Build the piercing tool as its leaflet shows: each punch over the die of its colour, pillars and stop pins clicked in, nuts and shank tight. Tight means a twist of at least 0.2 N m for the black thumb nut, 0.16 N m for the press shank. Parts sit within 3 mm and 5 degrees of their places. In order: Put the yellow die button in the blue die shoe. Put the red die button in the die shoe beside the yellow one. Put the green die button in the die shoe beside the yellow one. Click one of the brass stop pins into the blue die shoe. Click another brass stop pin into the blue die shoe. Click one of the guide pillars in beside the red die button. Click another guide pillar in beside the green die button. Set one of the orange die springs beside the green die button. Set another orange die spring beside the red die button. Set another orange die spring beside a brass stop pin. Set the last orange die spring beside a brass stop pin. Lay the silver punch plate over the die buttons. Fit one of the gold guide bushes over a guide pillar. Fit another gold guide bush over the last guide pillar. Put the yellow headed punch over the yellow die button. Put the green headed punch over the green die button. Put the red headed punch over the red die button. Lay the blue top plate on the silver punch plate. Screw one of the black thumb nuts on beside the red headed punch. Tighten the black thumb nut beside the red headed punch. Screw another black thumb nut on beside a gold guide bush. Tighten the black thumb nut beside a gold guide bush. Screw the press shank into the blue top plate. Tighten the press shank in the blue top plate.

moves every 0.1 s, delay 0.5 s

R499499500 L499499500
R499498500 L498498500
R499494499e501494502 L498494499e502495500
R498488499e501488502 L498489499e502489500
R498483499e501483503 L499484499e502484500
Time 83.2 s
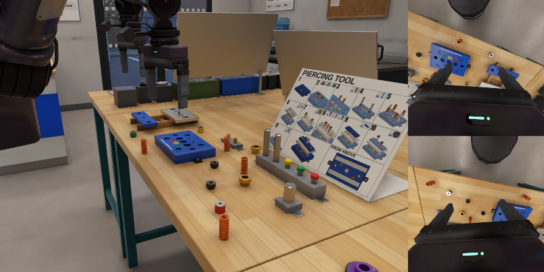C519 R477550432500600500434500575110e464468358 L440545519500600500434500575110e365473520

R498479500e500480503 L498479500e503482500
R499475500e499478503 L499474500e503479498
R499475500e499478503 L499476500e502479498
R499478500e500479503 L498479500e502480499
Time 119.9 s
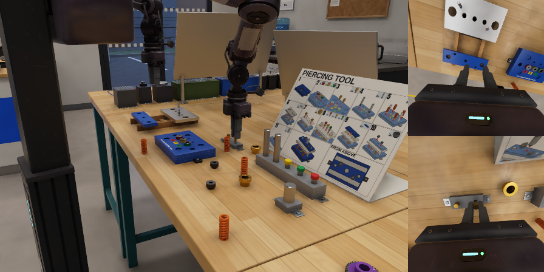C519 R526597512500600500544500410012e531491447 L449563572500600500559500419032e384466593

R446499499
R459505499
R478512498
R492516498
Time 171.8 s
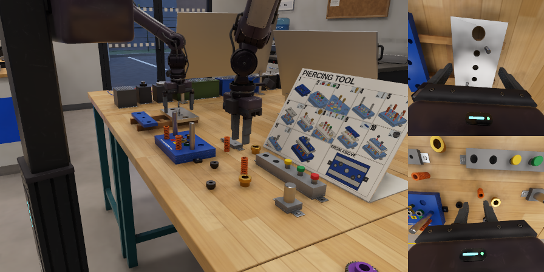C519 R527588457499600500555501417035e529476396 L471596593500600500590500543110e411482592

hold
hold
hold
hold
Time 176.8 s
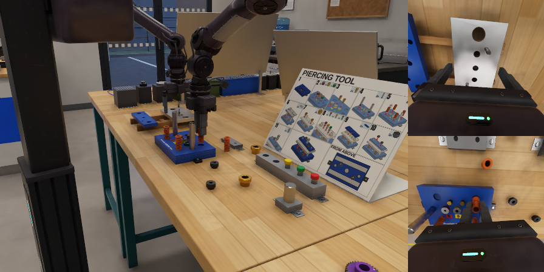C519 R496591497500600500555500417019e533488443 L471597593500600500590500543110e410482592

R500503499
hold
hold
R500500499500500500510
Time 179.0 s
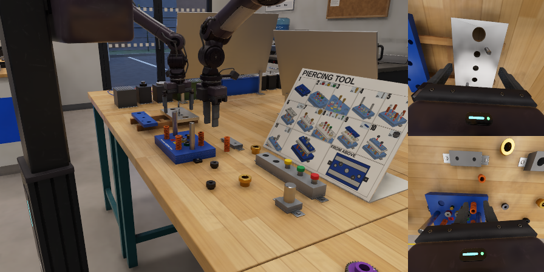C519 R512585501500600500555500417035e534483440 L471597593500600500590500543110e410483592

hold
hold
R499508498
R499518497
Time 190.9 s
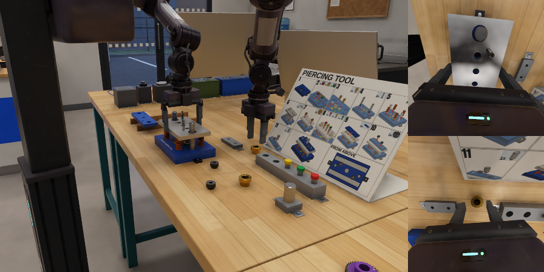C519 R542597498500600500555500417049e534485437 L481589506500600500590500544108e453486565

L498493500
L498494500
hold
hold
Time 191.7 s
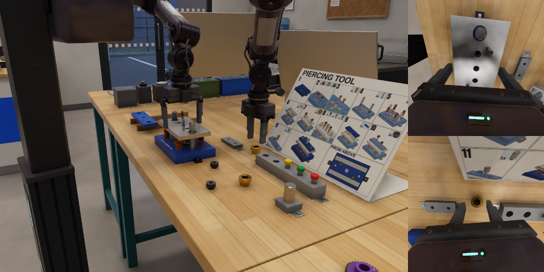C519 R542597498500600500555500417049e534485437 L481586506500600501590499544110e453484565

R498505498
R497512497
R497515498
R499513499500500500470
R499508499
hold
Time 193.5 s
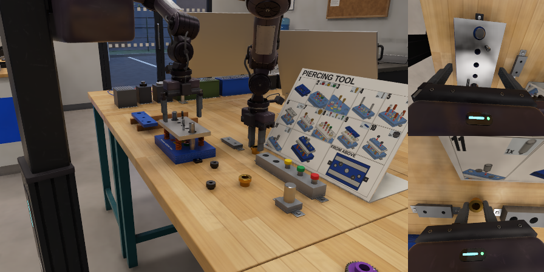C519 R542604497500600500555500417033e533489438 L481578506501600501590499544110e453479567

R449466518e500488515 L462508555e442494534
R444467520 L462510555e438495529
R443468521 L463511554e436496522
R443470520 L463512554e434497515
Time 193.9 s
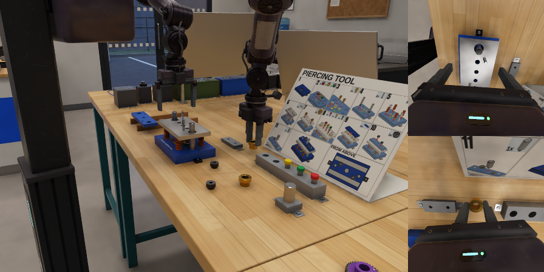C519 R536597499500600500555500417033e534486437 L472574520500600500590500544110e440475579

R443471520e490491536 L464512554e430506508
R443471520e486481543 L464514553e432509501
R442473520e481473547 L465519550e443511495
R444477519e477471546 L469522544
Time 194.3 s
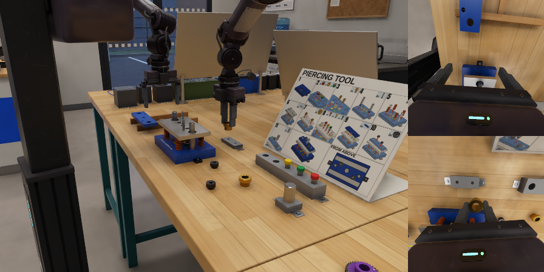C519 R510581509500600500555500417033e534481445 L454579547500600499590500543093e413472592

R454488515e476484538 L480522528
R467498510e482497526 L492520512
R484510504 L499512502
R496516500 L501502499
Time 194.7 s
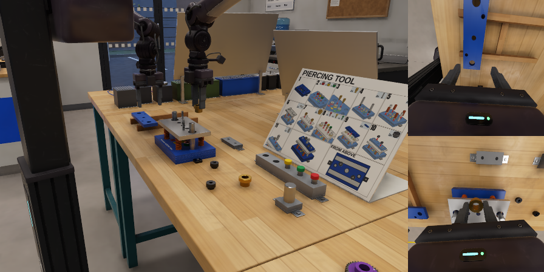C519 R488570518500600500555500417033e528474463 L441585567500600499590500544072e383475593

R499512498
hold
hold
hold
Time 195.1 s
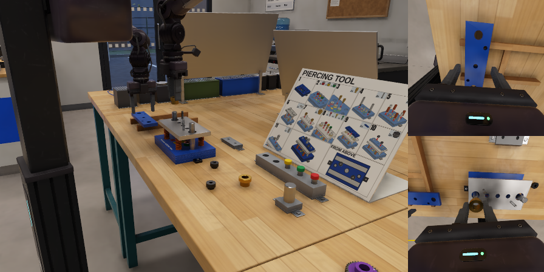C519 R473570523500600500555500417033e520470475 L435594576500600499590500544072e379477592

hold
L501499499
hold
hold
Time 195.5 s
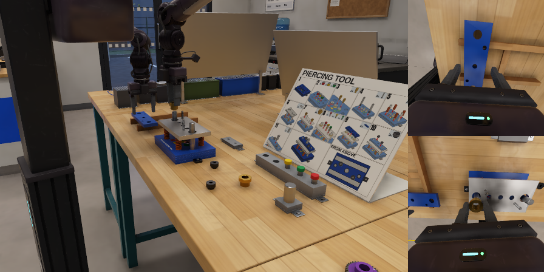C519 R472572523500600500555500417033e519473475 L435594576500600500590500544072e379477592

hold
hold
R500499498 L500499498
L501499497
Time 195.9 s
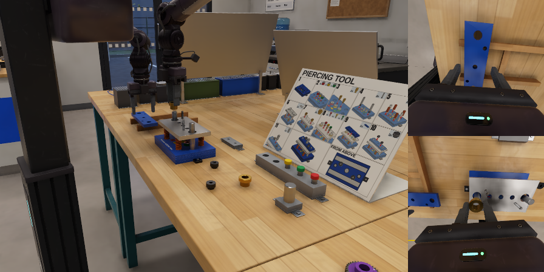C519 R472572523500600500555500417033e519473475 L435594576500600500590500544072e379477592

R501500498
hold
R500499498
hold
R499500498
R500503497
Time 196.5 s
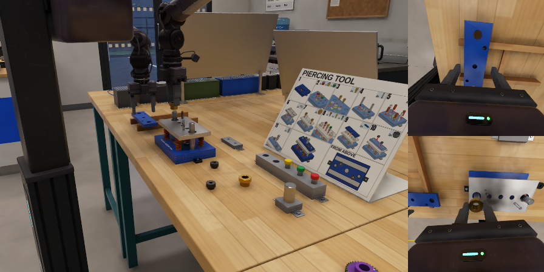C519 R472572523500600500555500417033e519473475 L435594576500600500590500544072e379477592

R500505497
R500505498
R500504499
R500504499
R500505498
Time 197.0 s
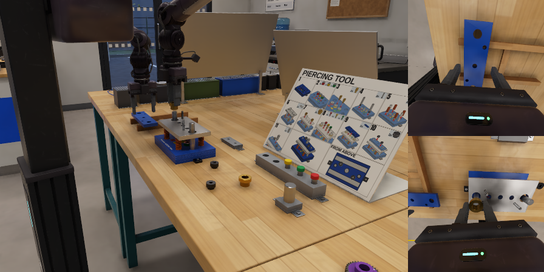C519 R473573523500600500555500417033e519473475 L435594576500600500590500544072e379477592

R499505498
R499505498
R500505498
R500505498
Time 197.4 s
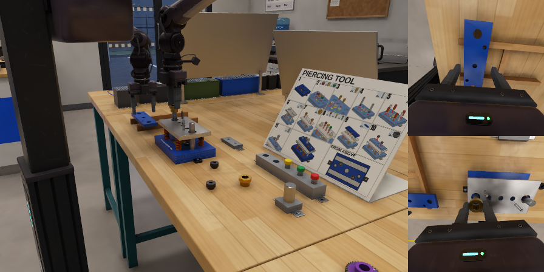C519 R473575523500600500555500417033e519474475 L435594576500600500590500544072e379477592

R500505498
R500505498
R500504498
R500504498
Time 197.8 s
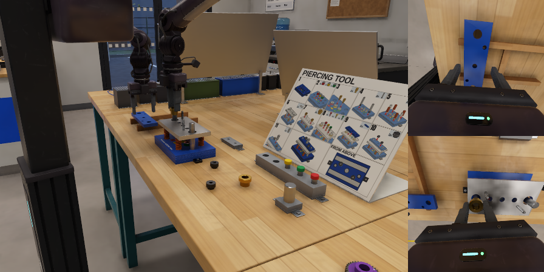C519 R473578523500600500555500417033e519476476 L435594576500600500590500544072e379477592

R500505498
R499505498
R500505498
R500505498
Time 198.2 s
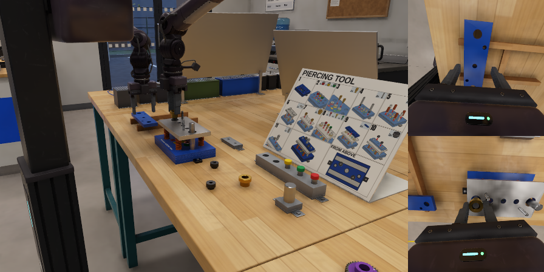C519 R473581523500600500555500417033e519477476 L435594576500600500590500544072e379477592

R499505498
R499505498
R500505498500500500510
R500503498500500500509
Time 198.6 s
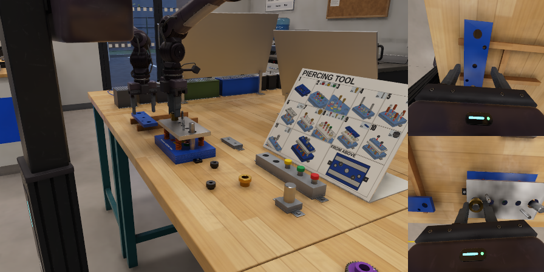C519 R473583523500600500555500417033e518479476 L435594576500600500590500544072e379477592

hold
hold
hold
hold
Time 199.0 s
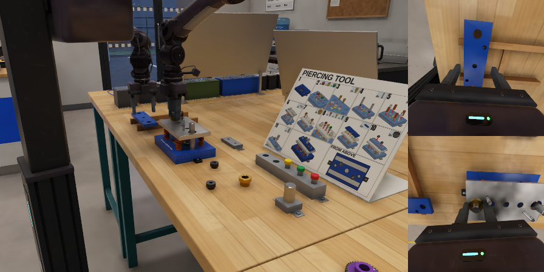C519 R473586523500600500555500417033e518480476 L435594576500600500590500544072e379477592

hold
hold
R499488499
R500476499
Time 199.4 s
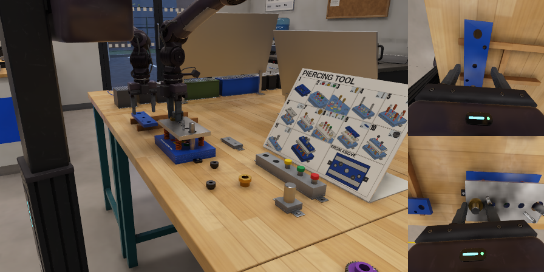C519 R473586522500600500555500417042e518481476 L435594576500600500590500544072e379477592

R501470498
R503471496500500500506
R512480488500502500500e511484487
R522492478500503500500
R533501466500505500500
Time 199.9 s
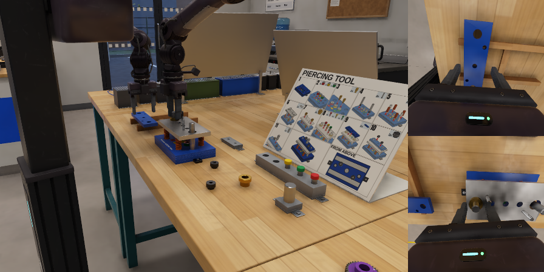C519 R473581523500600500555500417042e519478476 L435594576500600500590500544072e379477592

R540505457500508500500
R541508451500510500500
R538510449500511500500
R535510449500512500500e515499443
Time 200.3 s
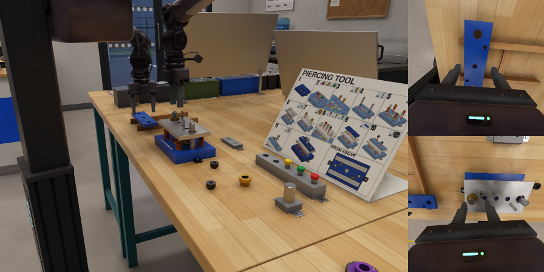C519 R478573518500600500553500415042e524472469 L435594576500600499590500544072e379477592

R534511449500513500500e509497442
R533512448499513500500
R531512447499512500500e497508436
R531513446500511500500e490511432
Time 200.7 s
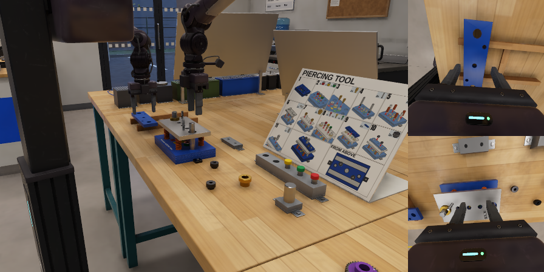C519 R496576498500600500540500409048e534472445 L436594575500600500590500544072e379477592

R529514444500511500500e483511432
R526515445500510500500e478509439
R522516448500508500500e476506449
R517516457e479505462
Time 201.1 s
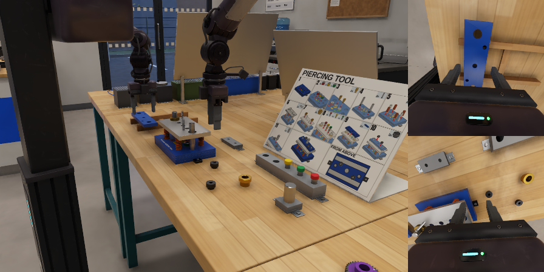C519 R510581476500600500522500402048e536472418 L435594576500600500590500544072e379477592

R512517465500502499500e483505474
R507519477
R503519487
R501512494
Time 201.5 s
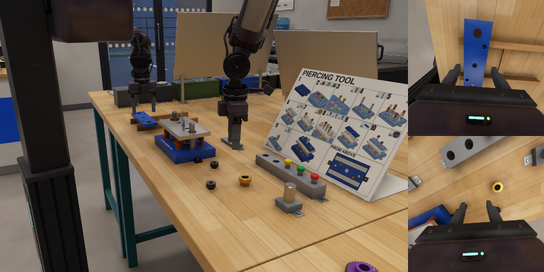C519 R522588452499600500508500400048e526476390 L435594575500600500590500544072e379477592

hold
hold
hold
hold
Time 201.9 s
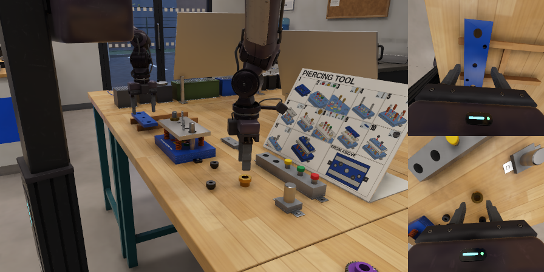C519 R526597441500600500506500400048e521478384 L435594575500600500590500544072e379477592

hold
R499499501
hold
hold
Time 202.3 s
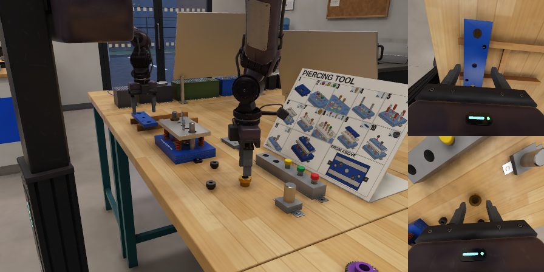C519 R526597440500600500506500400048e521478384 L435594575500600500590500544072e379477592

R499500500
hold
R499501499
R500506500
R501512500
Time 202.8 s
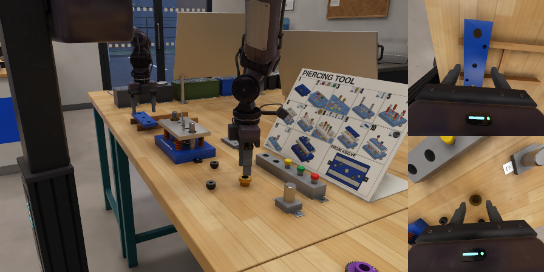C519 R525597441500600500506500400048e521478384 L435594575500600500590500544072e379477592

R500515500
R499515500500500500470
R499509500
R499502499
hold
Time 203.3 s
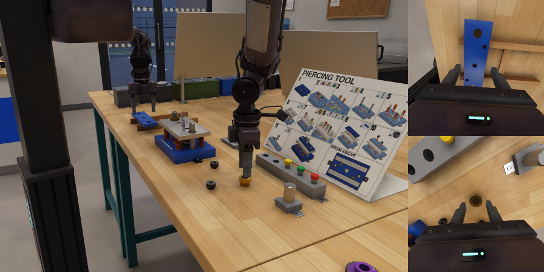C519 R526600441500600500506500400048e523480386 L435594575500600500590500544072e379477592

hold
hold
R499498500
R497490503
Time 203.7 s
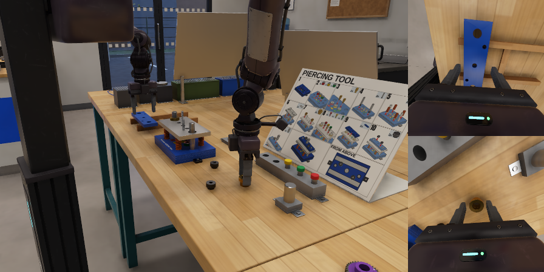C519 R526604441500600500506500400048e524481388 L436594575500600500590500544072e379477592

R494480507
R484472520
R473467533
R467465541499500500500
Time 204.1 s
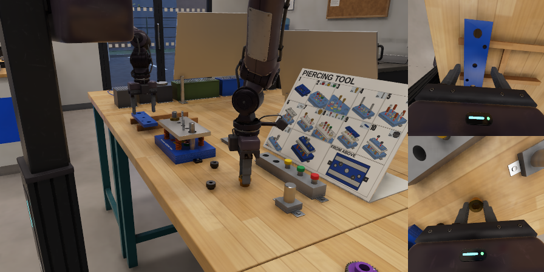C519 R526604441500600500506500400033e524481388 L436594575500600500590500544072e379477592

R464465545
R464467546
R463468546e520498557
R463469545e516494565
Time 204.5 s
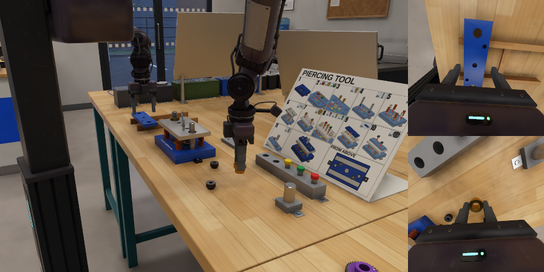C519 R519593450500600500506500400033e525480389 L435594575500600500590500544072e379477592

R464471544e511484570
R468478538e504478566
R475488529e498482552
R485502516
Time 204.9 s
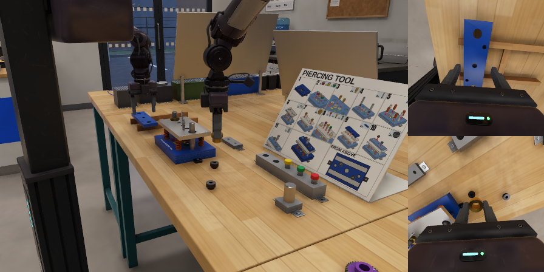C519 R504578470500600500506500400033e533480409 L436594575500600500590500544072e379477592

R495512505
R500510499
R500503498
hold
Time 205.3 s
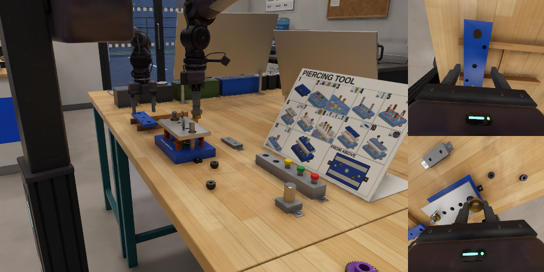C519 R491569487500600499506499400033e536472437 L435594576500600500590500544072e379477592

hold
hold
hold
hold
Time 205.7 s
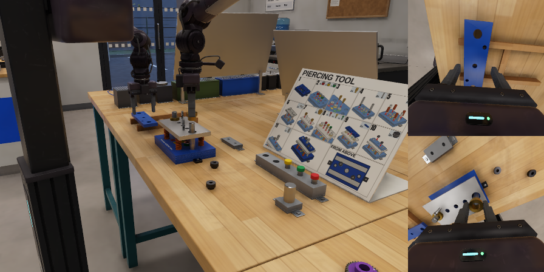C519 R489573489500600500506500400033e535475440 L436594575500600500590500543072e379477592

hold
hold
hold
R500500498
